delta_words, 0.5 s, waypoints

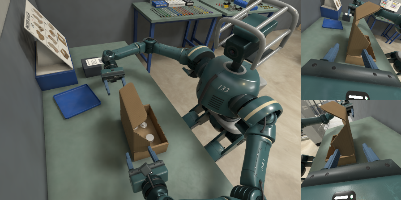R -112 551 597, 34 31 -89, -94 1 -35, 70. L 8 551 279, -33 30 89, 94 -1 35, 70. Base. Camera 717, 6 71 70, 100 -9 0

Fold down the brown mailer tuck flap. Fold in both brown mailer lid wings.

R right 30 near 72 tipaway 0 close 30 L left 24 down 1 away 72 tipaway 0 close 30 B500500500
